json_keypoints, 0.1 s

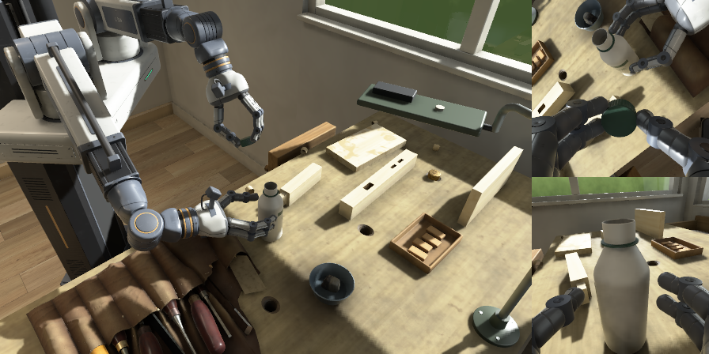R 545 -396 86, 86 48 -19, 48 -88 0, 69, tips 0 -43 146, 12 43 147, -12 42 146. L 504 -276 194, 39 -38 -84, -92 -4 -40, 26, tips 0 22 145, 12 -19 147, -12 -21 147. Camera 599 -995 680, -5 77 -64, 100 7 0
{"right": {"points": [442.0, -452.7, 108.0, 523.7, -356.9, 85.8, 566.5, -434.4, 85.5], "thumb": [0.0, -42.9, 145.6], "index": [11.5, 43.1, 146.8], "middle": [-11.5, 42.3, 146.5]}, "left": {"points": [457.5, -230.5, 294.5, 482.8, -276.9, 184.5, 524.6, -274.9, 202.6], "thumb": [0.0, 22.2, 145.1], "index": [11.5, -19.5, 146.7], "middle": [-11.5, -21.4, 147.0]}}

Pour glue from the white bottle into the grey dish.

{"right": {"points": [456.9, -443.4, 104.8, 536.5, -343.7, 82.3, 583.7, -429.4, 82.1], "thumb": [0.0, -48.1, 145.4], "index": [11.5, 46.6, 146.8], "middle": [-11.5, 47.3, 146.4]}, "left": {"points": [457.3, -230.4, 294.6, 489.5, -276.6, 187.5, 517.7, -275.2, 199.7], "thumb": [0.0, 15.8, 143.0], "index": [11.5, -16.0, 145.7], "middle": [-11.5, -15.3, 145.7]}}
